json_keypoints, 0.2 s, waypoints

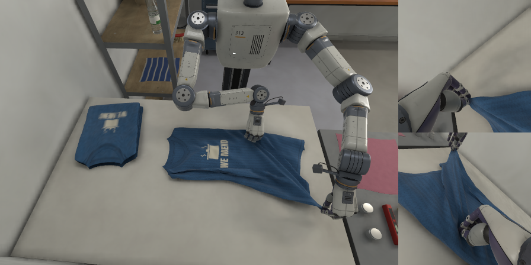R 442 67 818, 0 1 -100, 100 0 0, 0, tips 13 48 122, 22 50 125, 3 47 124, -12 46 122, -28 49 109. L 764 287 865, 0 0 -100, -100 0 0, 0, tips 15 -42 125, 22 -52 126, 4 -48 126, -12 -47 122, -28 -49 109. Base. Camera 950 -146 1641, -54 -6 -84, -8 100 -2
{"right": {"points": [441.3, 65.8, 937.9, 431.5, 66.6, 817.9, 451.5, 66.6, 817.9], "thumb": [13.4, 47.8, 121.5], "index": [21.6, 49.6, 125.0], "middle": [3.4, 47.4, 124.5], "ring": [-12.3, 46.5, 121.8], "little": [-28.1, 49.1, 109.4]}, "left": {"points": [763.9, 287.2, 984.7, 754.4, 287.3, 864.7, 774.4, 287.3, 864.8], "thumb": [15.0, -41.9, 124.9], "index": [21.9, -52.2, 126.1], "middle": [4.2, -47.6, 125.8], "ring": [-12.4, -46.8, 121.9], "little": [-28.1, -49.3, 109.2]}, "base": [0.0, 0.0, 0.000]}

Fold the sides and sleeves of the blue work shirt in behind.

{"right": {"points": [442.2, 66.2, 947.9, 431.2, 66.6, 828.0, 451.8, 66.6, 827.9], "thumb": [16.5, 48.9, 119.5], "index": [20.7, 51.8, 124.1], "middle": [3.3, 57.5, 124.7], "ring": [-13.3, 61.5, 123.9], "little": [-30.1, 63.1, 111.4]}, "left": {"points": [765.7, 288.9, 985.0, 755.2, 288.3, 865.0, 776.0, 288.4, 865.0], "thumb": [20.6, -82.6, 101.2], "index": [18.5, -28.2, 114.1], "middle": [4.9, -35.5, 118.2], "little": [-28.0, -49.3, 109.2]}, "base": [0.0, -0.2, 0.000]}
